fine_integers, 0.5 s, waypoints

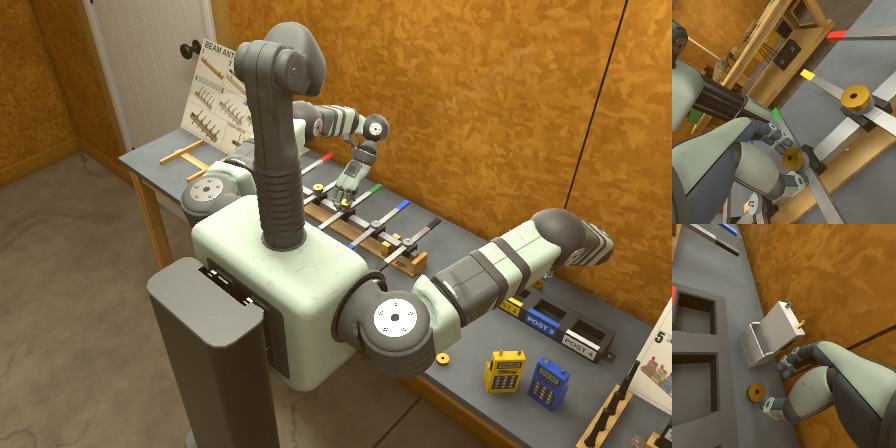R 645 -197 64, -6 8 -99, 76 65 1, 35, tips 12 15 104, 20 63 105, 6 63 105, -9 34 55. L 499 279 91, 0 -1 -100, 100 7 0, 37, tips 12 -14 104, 20 -64 106, 5 -63 105, -9 -34 55. Base. Camera -374 -527 1031, 55 53 -65, 69 -73 -2
64472,-19713,6443,-12758,-27700,-773,3520,1230,1544,10396,1983,6341,10514,571,6308,10457,-854,3400,5550,49896,27925,9072,21389,22965,-90,3666,1225,-1445,10403,1999,-6398,10568,549,-6344,10509,-870,-3375,5548,0,0,0

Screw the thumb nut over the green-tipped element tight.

64464,-19660,6468,-12757,-27699,-774,3502,1244,1533,10396,1981,6350,10513,571,6345,10458,-856,3399,5559,49793,28035,9060,6951,30662,-76,3695,1252,-1410,10396,1996,-6406,10565,545,-6352,10505,-872,-3375,5566,1,-15,0
